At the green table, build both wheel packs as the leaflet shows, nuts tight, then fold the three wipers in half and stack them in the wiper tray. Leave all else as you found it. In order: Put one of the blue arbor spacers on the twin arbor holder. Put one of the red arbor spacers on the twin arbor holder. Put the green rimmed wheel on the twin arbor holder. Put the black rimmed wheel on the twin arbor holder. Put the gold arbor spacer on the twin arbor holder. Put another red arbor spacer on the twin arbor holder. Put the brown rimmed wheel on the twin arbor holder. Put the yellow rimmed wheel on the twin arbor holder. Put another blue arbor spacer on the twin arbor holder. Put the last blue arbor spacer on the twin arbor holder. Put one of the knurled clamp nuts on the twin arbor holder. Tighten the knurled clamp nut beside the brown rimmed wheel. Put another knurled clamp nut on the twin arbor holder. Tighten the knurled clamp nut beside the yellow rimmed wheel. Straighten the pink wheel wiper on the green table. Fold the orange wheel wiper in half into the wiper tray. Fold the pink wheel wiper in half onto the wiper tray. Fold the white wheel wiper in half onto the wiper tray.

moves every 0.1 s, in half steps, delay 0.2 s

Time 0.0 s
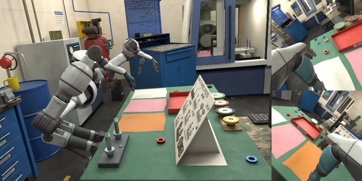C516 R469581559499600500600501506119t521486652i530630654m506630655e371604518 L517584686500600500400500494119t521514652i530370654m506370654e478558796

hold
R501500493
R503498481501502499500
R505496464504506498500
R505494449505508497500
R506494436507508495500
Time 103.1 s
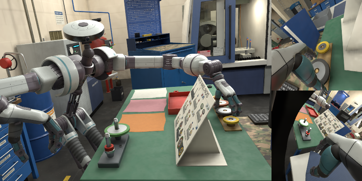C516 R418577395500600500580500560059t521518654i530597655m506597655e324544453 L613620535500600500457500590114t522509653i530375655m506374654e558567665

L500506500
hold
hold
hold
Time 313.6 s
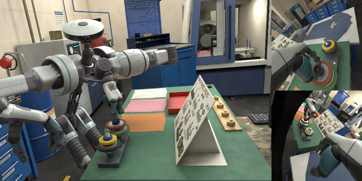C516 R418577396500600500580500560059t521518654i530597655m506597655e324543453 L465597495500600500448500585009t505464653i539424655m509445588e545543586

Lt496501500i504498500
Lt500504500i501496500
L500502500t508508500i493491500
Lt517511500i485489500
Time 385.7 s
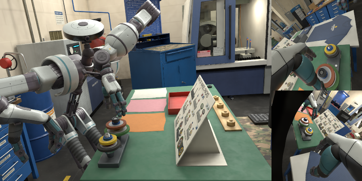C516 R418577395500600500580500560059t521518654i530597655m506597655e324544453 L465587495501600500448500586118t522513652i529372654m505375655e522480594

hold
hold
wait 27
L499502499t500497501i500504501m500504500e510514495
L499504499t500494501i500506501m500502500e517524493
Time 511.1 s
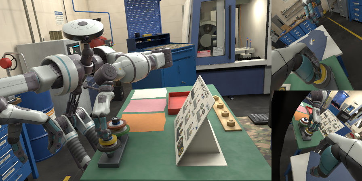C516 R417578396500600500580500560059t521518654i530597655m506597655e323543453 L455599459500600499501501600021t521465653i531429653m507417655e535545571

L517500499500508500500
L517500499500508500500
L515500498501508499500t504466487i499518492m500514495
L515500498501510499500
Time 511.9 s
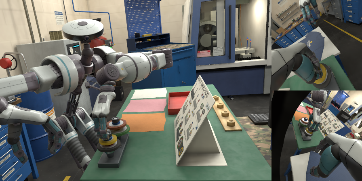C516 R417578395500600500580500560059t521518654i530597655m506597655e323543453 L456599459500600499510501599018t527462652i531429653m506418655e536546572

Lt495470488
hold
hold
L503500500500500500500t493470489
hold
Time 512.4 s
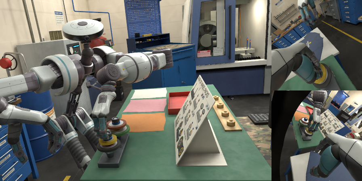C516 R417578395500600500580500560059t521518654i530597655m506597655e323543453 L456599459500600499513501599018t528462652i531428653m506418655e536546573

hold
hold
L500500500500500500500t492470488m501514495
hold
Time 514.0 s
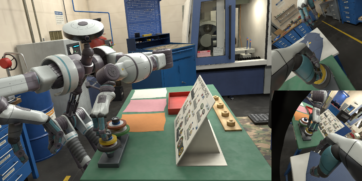C516 R418578396500600500580500560059t521518654i530597655m506597655e323543453 L455599459500600499513501599021t525465652i531432651m505414655e536546572

Lt497512501i499477502m500491500
Lt499509500i499487501m501493500
Li499496500m501496500
Lt500502500m500499500
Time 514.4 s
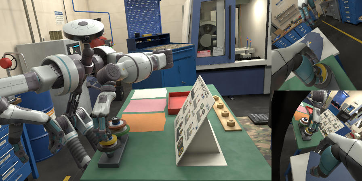C516 R418578395499600500580500560059t521518654i530597655m506597655e324543453 L456599459500600499513501599054t521478653i530404654m505403655e536546572

Lm500502500
hold
Lm500501500
hold
L500500500
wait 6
L506490500
L511476499500502500500
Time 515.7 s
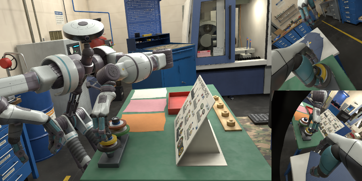C516 R418578396500600500580500560059t521518654i530597655m506597655e323543453 L456599459500600499513501599058t521481653i530403654m506403655e536546572

L511460499
L507452501
L506446505e502464507
L512448513500498500500
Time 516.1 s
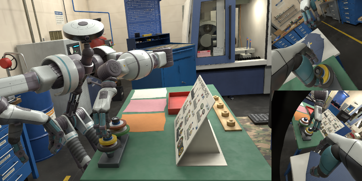C516 R418578396500600500580500560059t521518654i530597655m506597655e323543453 L457593459500600499514501599058t521481653i530403654m506403655e536544573

L524458524500492500500
L536474538501486501500
L544488547503484500500
L548494551501482499500e531484552
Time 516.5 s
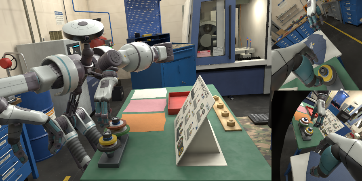C516 R418578395500600500580500560059t521518654i530597655m506597655e323543453 L461583462500600499510501599058t521481653i530403654m506403655e538538576

L548496554500482500500e530488553
L548496554500482500500e532492558
L548496554503484500500e529494555
L550496552503484500500e526490555
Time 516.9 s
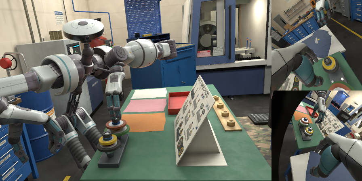C516 R418578395500600500580500560059t521518654i530597655m506597655e323543453 L470582473500600499497501600058t521481653i530403654m506403655e544535587

L550496552501484501500e525494557
L550496555503482500500e526496561
L550496555501482499500e523492561
L548494554501484499500e521488561
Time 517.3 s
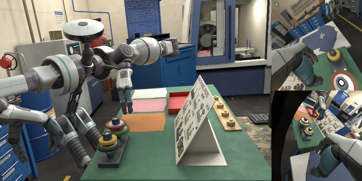C516 R418578395500600500580500560059t521518654i530597655m506597655e323544453 L481581484500600499485500599058t521481653i530403654m506403655e550534599

L548496554503484500500
L548496551501484501500
L544498547500484500500
L538498542501486499500
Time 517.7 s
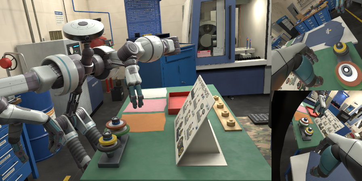C516 R418578396500600500580500560059t521518654i530597655m506597655e323543453 L491580496500600500473500596058t521481653i530403654m506403655e555533612

L529498531501490499500e505488534
L520498520503494500500e504490525
L509498511
hold
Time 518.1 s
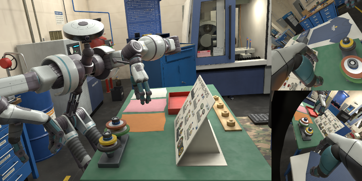C516 R418578396500600500580500560059t521518654i530597655m506597655e323543453 L498580504500600500465500594058t521481653i530403654m506403655e557533623

L500500500
hold
B500500501
B497503504
B492507511
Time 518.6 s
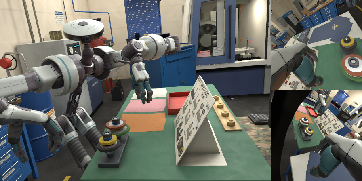C516 R418578395500600500580500560059t521518654i530597655m506597655e323543453 L499580505500600501464499593058t521481653i530403654m506403655e557533624

B486513519
B481518527
B475523534
B470527541
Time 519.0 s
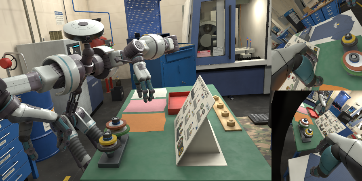C516 R425579401500600500578500563059t521518654i530597655m506597655e327543455 L502580513500600501461499592058t521481653i530403654m506403655e556533633

B466530546
B464532550
B461534553
B459536555
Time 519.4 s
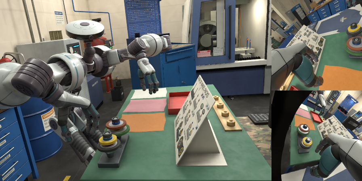C516 R446578423499600500570500572059t521518654i530597655m506597655e342543464 L509580544500600501450499587058t521481653i530403654m506403655e549533666

B459536556
B459536556
B460535554
B462533551
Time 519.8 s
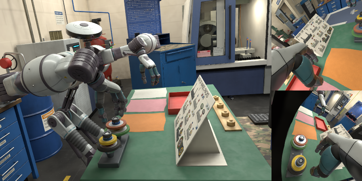C516 R470578456499600500557501582059t521518654i530597655m506597655e360543479 L513580586500600500437499577058t521481653i530403654m506403655e533533712

B466530547
B470527542
L501502496500498500500 B474523536
B479519529
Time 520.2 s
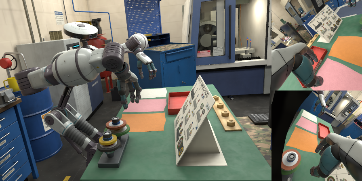C516 R486577489499600499545501589059t521518654i530597655m506597655e375543496 L510579623500600500426500567058t521481653i530403654m506403655e511533752

B485514522
B490509514
hold
hold
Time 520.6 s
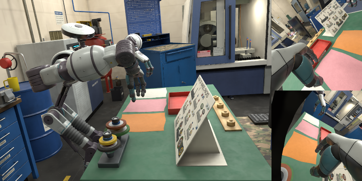C516 R493577508500600499538501593059t521518654i530597655m506597655e383543507 L506579643500600500421500561058t521481653i530403654m506403655e495533774

hold
hold
hold
hold
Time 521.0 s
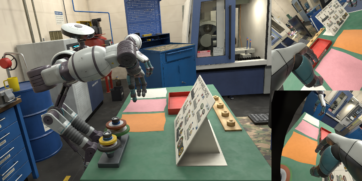C516 R494578508500600500537500593059t521518654i530597655m506597655e384543508 L506580643500600500420499560058t521481653i530403654m506403655e493533776

hold
hold
hold
R501504511500504500500 L500506500500498500500
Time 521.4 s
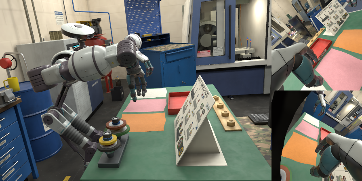C516 R494578508500600500537501593059t521518654i530597655m506597655e384543508 L506580644500600500420500560058t521481653i530403654m506403655e493533776

R501506525500510500500 L501510501
R502510542500516500500 L501518501500496500500
R503514556501522499500 L503522503500492500500
R503520569501526499500 L503530503500490500500
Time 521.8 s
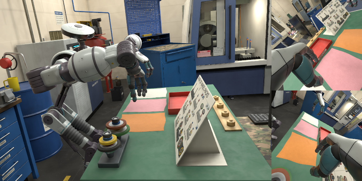C516 R494579511499600499542501591059t521518654i530597655m506597655e382545508 L506581644500600500420500559058t521481653i530403654m506403655e494533776

R504522576501530499500 L503532503500490500500
R505524582501532499500 L503534503501490499500
R506522583501532499500m500501500 L504534504500490497500
R505524582501532499500 L504534504499490499500e501510499
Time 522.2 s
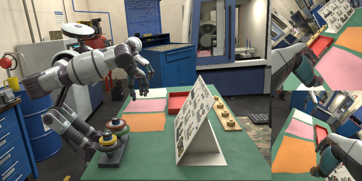C516 R495583526499600499559501581059t521518654i530597655m506597655e376551507 L507587644499600500416500554058t521481653i530403654m506403655e494537775

R505522582501532499500 L504534504500490500500
R503524583501532499500 L506534502500490500500
R505524585501530499500 L503536503500490500500t500501500i500499500m500499500
R506524583501530499500 L503534503500490497500
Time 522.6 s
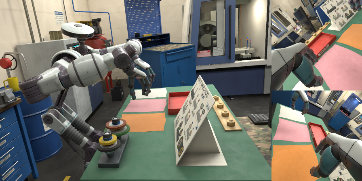C516 R496587543499600499576501565059t521518654i530597655m506598655e371556507 L508594645500600500412500548058t521481653i530403654m506403655e495539774

R505524582501532499500 L503534503500490497500
R505524582501532499500 L503534503500490500500
R505524582501532499500 L503534503500490500500e504514493
R506522583501530499500 L503534500500490500500
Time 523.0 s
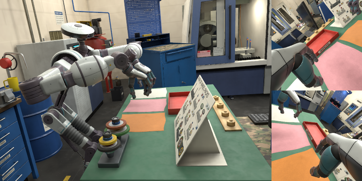C516 R497593560499600499589501546059t521518654i530597655m506598655e371557508 L509601646501600500409501541060t521482653i530402654m506402655e496544773

R505524582501532499500 L503534500500490500500
R505524582501532499500 L503532500
R505528579501530499500 L503536503501496499500
R503538572501528499500e558456504 L502536504
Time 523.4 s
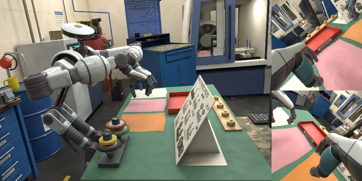C516 R498597577499600500597501524059t521518654i530597655m506598655e377552507 L509608646501600499406501534060t521482653i530402654m506402655e497547771

R504548562501526499500e560466505 L501534501
R501564549501522499500 L500534500e500516500
R501572541501516499500 L500534500e500512500
R500572533501512499500 L501532501
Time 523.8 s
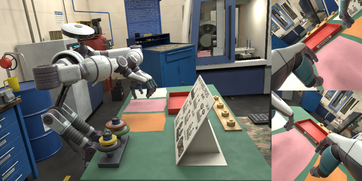C516 R499606591500600500600500505059t522518654i530597655m506598655e389542508 L510616646501600500406501533060t521482653i530402654m506402655e497552771

R499566526501510499500 L500526500
R500550518500508497500 L500518500
R499536513500506497500 L500514500
R499518507 L500508500
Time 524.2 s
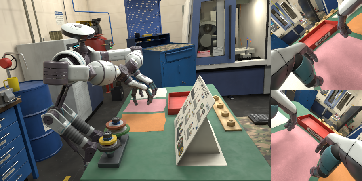C516 R499620598501600500600499496059t522518654i530597655m506598655e400539510 L510622646501600500406501533060t521482653i530402654m506402655e497555770

hold
hold
hold
hold
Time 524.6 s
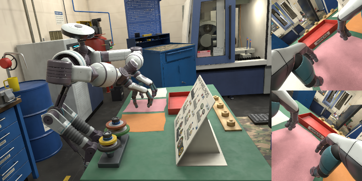C516 R499624599502600500600498494059t521518654i530597655m506598655e404538511 L510623646501600500406501533060t521482653i530402654m506402655e497556770

L500502500
R503506497 L500506500
R504512496 L500510500
R507514495 L501514499
R505512497 L503514500
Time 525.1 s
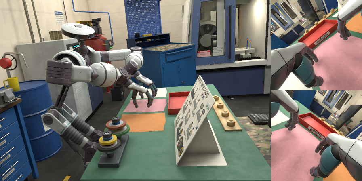C516 R499624599502600500600498494059t521518654i530597655m506598655e404539511 L510624646501600500406501533060t521482653i530402654m506402655e497557770

R503510497 L501512501
R501508499 L499508501
R500506500 L499506499
R500506500 L500506500
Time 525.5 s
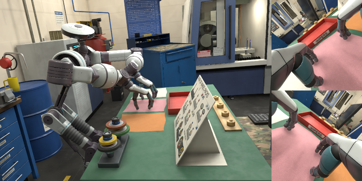C516 R500627598502600500600498494059t521518654i530597655m506598655e404539511 L510626646501600500406501533060t521482653i530402654m506402655e497559770

R500506500 L500508500
R500506500 L500508500
R500506500 L500508500
R500508500
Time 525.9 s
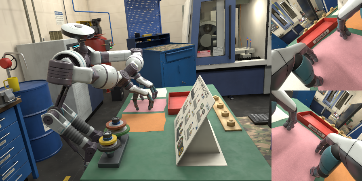C516 R500628598502600500600498494059t521518654i530597655m506598655e405539511 L510628646501600500406501533060t521482653i530402654m506402655e497560770

hold
hold
R500506500500500500500t500499500
hold
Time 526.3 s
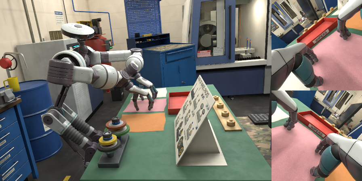C516 R500628598502600500600498494059t521519653i530597655m506598655e405539511 L510628646501600500406501533060t521482653i530402654m506402655e497560770

L500506500
R501506499
Rt501498500
hold
Lt501501500
hold
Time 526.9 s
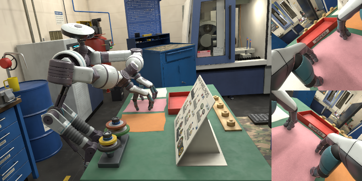C516 R500628598501600500600499494060t521518653i530597655m506598655e406539512 L510628646501600500406501533060t521482653i530402654m506402654e497560770

Rt501499500
R500506500500500500500 L500508500499500501500
R500508500500500503500 L501508499500500503500
hold
R500506500t501499500
Lm500499500
Ri499501500
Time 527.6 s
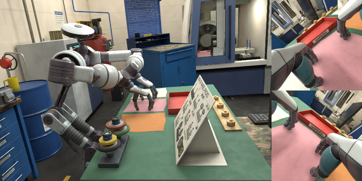C516 R500629598500600500600500494059t521518653i530597655m506598654e406538512 L510628646500600500406500533060t521483653i530402654m506402654e497560770

hold
L500506500i500499501m500499501
hold
Ri500501499
hold
Rm501500500 L500508500i500499500
Rt501501501i500498501m500498500 L500508500500500500500t500498500i500501499m500501500
Rt501504500 Lt500496500i500503499
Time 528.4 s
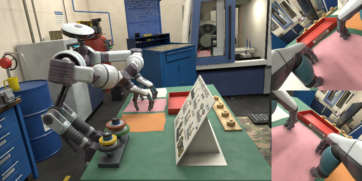C516 R500629598500600500600500494060t521518653i529598654m506598654e406538512 L510628646500600500406500533060t522483653i530402655m506402654e497560770

R500508500t501510499i500494500m500496499 Lt500491499i500506499m500503499
Rt501517498i500490499m500494499 Lt501485498i500509499m500505499
R501506499t501517498i500488498m500494499 Lt501482498i500510499m500506499
Ri500488498m500494499 L503506500t502477496i500511498m500508499
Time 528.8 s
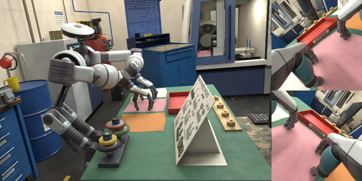C516 R500629598500600500600500494055t521521653i529597655m506596654e406538512 L510628646501600500406501533057t521482653i530406654m506402654e497560770

R499506499t500503500i500492499m500495500 Lt501483497i500508499
R500506500t499499500i500497500 Lt500492499m500506500
Rt499497501 L500506500t499502501i500500501
Rt499497501i500499501 Lt499505502
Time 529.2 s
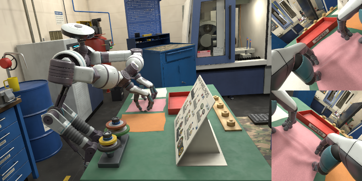C516 R500629598501600500600499494032t522537651i529588653m506589653e406539512 L510628646500600500406500533026t523461650i530419652m506409653e497560770

Rt499496501m500499501 Lt499506502i500498501
R497508500 Lt500505502m500504501
Rm500499500 L497508500i500498501
R497508500t500496501i501501500 Lt500506501i500497501m500502500
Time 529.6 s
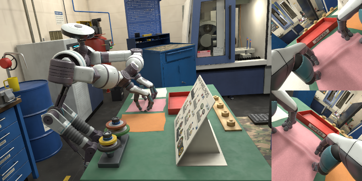C516 R500629598501600500600499494032t522534652i529587654m506588654e406538512 L510628646501600500406501533027t522462651i530418653m506411653e497560770

Rt500494501i501502500m500501500 Lt500508501i500495501m501500500
Rt500492501i500503500m500503500 L496508502t500510501i500494500m500498500
R497506500i500503500 Lt500511501i500493500
Rt500491501i500504500 Lt499511501i500494500
Ri501501500m500499500 Lt499508502i500498501m500501501
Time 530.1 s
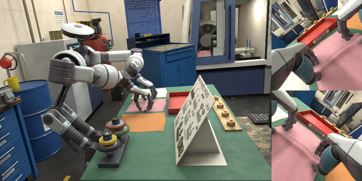C516 R500629598501600500600499494035t522533652i530587654m506589654e406538512 L510628646501600500406501533034t522466652i530414654m506410654e497560770

Ri501501501m500498500 L499506501t500501501i500501500m500500501
Rt500499500m501500500 Lt500494500i500505500m500501500
R499508499t500505500i500498500m500499500 L499508501t501489498i500508499m500504499
R500508500t500512498i500494499m500498499 Lt501488498i500508499m500505499
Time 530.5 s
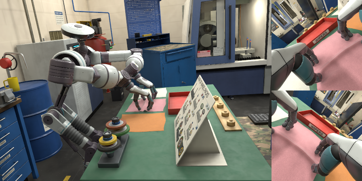C516 R500629598500600500600500494039t522529653i530588654m506589654e406538512 L510628646501600500406501533039t522470653i530410655m506410655e497560770

R500506500t501520496i500488498m500494499 Lt501488497i500507498m500507498
Rt502526493i499482496m500492498 Lt500491498i500506499m500508499
Rt502520493i499482495m500492498
R497506500t501511497i500488497m500493499 L496506502t500494499i500505499m500507499
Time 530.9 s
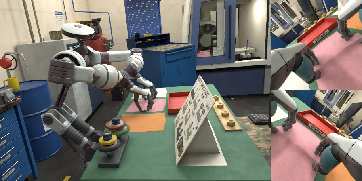C516 R500629598501600500600499494027t522540651i530586654m506587653e406538512 L510628646501600500406501533022t523458651i530420653m506411654e497560770

R499504499t500501500i500495499m500496500 Lt501494499i500505499m500508499
Rt499498502i500497500m500498501 Lt500497499i500503499
R500506500t499495503i500499501 L499506501t499502501i500499501
Rt499493503i500501501m500500501 L499508501t499506502i500497501m500503500
